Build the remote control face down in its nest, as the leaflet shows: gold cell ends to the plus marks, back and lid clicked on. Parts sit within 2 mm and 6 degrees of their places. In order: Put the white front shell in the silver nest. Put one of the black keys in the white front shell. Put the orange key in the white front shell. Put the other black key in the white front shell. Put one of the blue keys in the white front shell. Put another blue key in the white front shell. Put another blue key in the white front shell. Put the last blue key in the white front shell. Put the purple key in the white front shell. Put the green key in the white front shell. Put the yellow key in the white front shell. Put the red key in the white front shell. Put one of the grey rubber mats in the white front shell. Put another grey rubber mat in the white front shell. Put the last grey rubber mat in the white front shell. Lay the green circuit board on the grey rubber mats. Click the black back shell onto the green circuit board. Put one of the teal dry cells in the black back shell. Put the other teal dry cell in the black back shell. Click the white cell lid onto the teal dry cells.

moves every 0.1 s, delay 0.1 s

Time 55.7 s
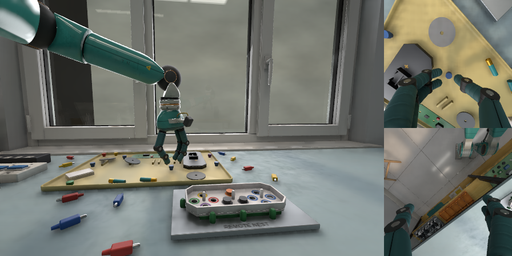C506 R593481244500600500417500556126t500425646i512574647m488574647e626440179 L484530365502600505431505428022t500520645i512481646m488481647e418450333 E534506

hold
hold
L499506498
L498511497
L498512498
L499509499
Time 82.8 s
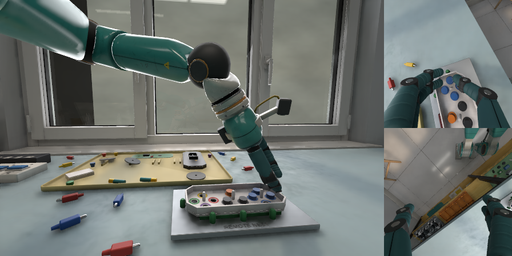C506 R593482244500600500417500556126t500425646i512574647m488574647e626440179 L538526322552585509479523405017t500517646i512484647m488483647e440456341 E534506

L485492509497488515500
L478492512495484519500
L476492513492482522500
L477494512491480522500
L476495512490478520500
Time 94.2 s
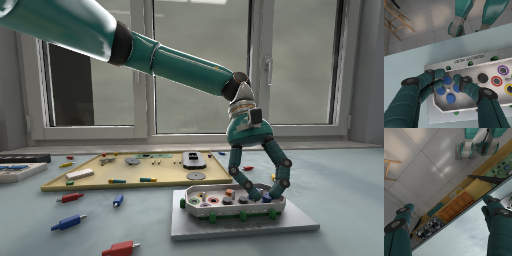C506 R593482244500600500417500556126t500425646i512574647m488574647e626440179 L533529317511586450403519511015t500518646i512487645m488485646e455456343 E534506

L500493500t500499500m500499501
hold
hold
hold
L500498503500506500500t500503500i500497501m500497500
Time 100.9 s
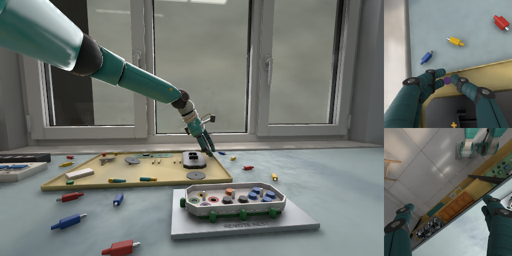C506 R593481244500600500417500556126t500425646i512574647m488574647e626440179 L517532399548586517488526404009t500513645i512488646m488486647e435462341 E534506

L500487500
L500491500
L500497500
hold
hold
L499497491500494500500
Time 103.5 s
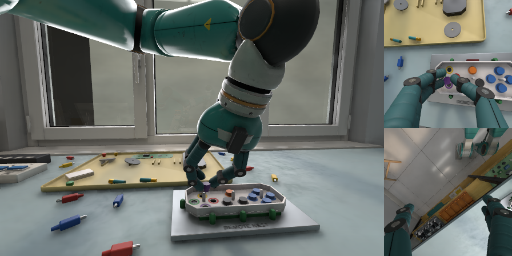C506 R593482243500600500417500556126t500425646i512574647m488574647e626440179 L507526316475586544597521513008t500513645i512489646m488487647e471450340 E534506

hold
L500502500
hold
hold
L500501500
L500503500
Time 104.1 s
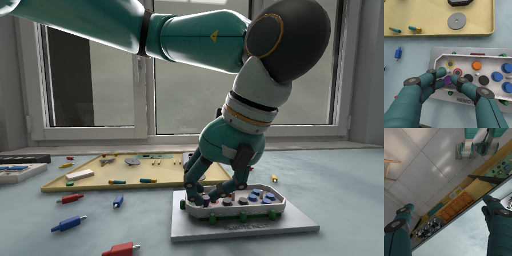C506 R593482243500600500417500556126t500425646i512574647m488574647e626440179 L507530315473587542596521518008t500513645i512489646m488487647e473453340 E534506

L500503500
L500503500
L500503500
Lt500498500
L500501500t500499500m500501500
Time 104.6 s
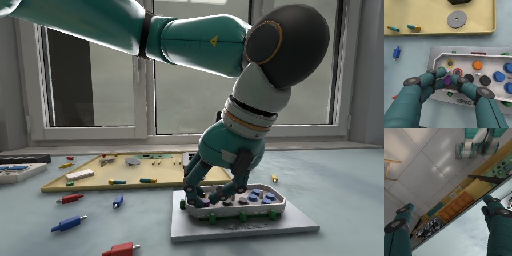C506 R593482243500600500417500556126t500425646i512574647m488574647e626440179 L507531315473587542596521518008t500513645i512489646m488487647e474454340 E534506

Lt500501500i500499500m500499500
Lt500503500i500497500m500498500
Lt500504500i500496500m500496500
hold
Lt500503500
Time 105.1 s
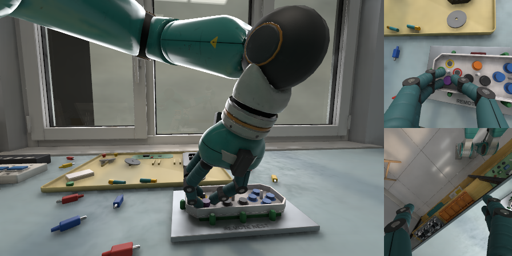C506 R593482243500600500417500556126t500425646i512574647m488574647e626440179 L507531315473587542596521518011t500514645i512487646m488486647e474454340 E534506

Lt500503500m500496500
Lt500503501
Lt500503501m500495501
Lt500503501
hold
Lt500504501m500495502
L500499500
L499491500500499500500m500494502
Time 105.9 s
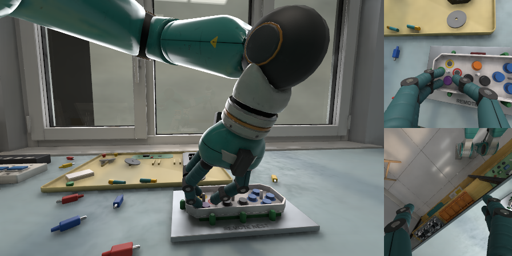C506 R593482243500600500417500556126t500425646i512574647m488574647e626440179 L507531315473587542596521518015t500516645i512485646m488484646e474454340 E534506

L496483501500497500500t500502501
L488481504500488501500t500499500i500499500m500501500
L480484507500478501500m500503499
L476488509500471501500m500504499e474492503
L473491510500468501500i500499501e471494502
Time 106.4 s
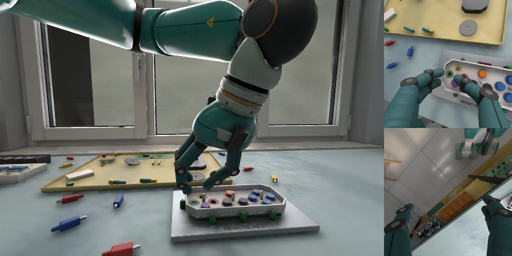C506 R593482244500600500417500556126t500425646i512574647m488574647e626440179 L500523316464587535590522539019t500519646i512485646m488481647e465449341 E534506

L470494510500466501500e465496502
L466496511500466501500e458498501
L463498512499466501500e453498498
L461500513499466501500
L461501513500467501500
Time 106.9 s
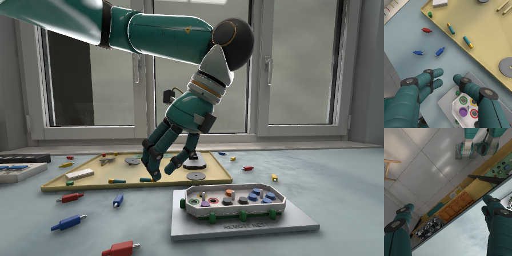C506 R593482244500600500417500556126t500425646i512574647m488574647e626440179 L484520320450586509555523580018t500518646i512484647m488483647e447447340 E534506

L462501513500467501500
L464500512500466501500
L465501511500467501500
L465501511500467500500
L466501511500467500500
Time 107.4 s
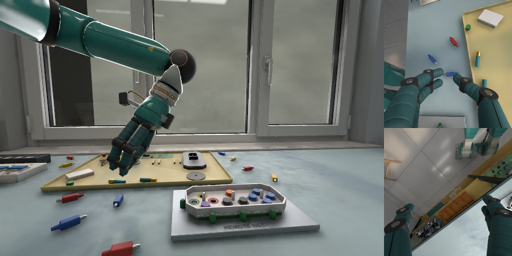C506 R593482244500600500417500556126t500425646i512574647m488574647e626440179 L464521326454586477497524597018t500518646i512484647m488483647e420448333 E534506

L464501511500466500500
L462501512499467500500
L460502512499467500500
L461504511500467501500
L464506509500467501500
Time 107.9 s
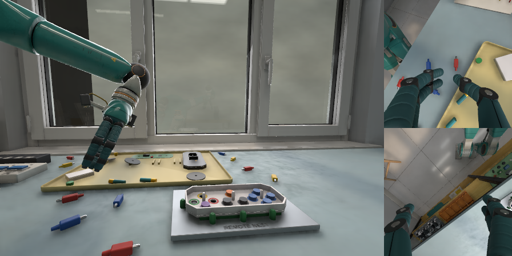C506 R593482244500600500417500556126t500425646i512574647m488574647e626440179 L443522331480585452436525572018t500518646i512484647m488483647e396448315 E534506

L467508508500467500500e478500474
L470510508500470500500e482503478
L472512507500473500500e486501481
L480513505501481500500
L488512503501489500500
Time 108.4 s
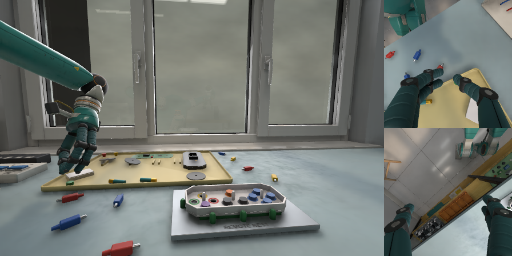C506 R593482244500600500417500556126t500425646i512574647m488574647e626440179 L428526335506585448408526531018t500518646i512484647m488483647e389448306 E534506

L496507501500495500500
hold
L500501500
hold
hold
hold
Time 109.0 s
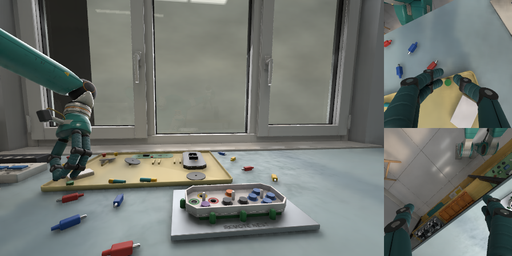C506 R593482244500600500417500556126t500425646i512574647m488574647e626440179 L425530336512585449406525521018t500518646i512484647m488483647e388448305 E534506

hold
L501500499
hold
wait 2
L500505502
L501510504501501500500
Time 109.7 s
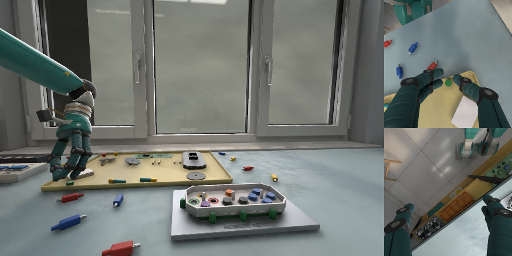C506 R593482243500600500417500556126t500425646i512574647m488574647e626440179 L425530336512585449406525521018t500518646i512484647m488483647e388448305 E534506

L502511504
L501509502
hold
hold
Lt500496500i500504500m500505500
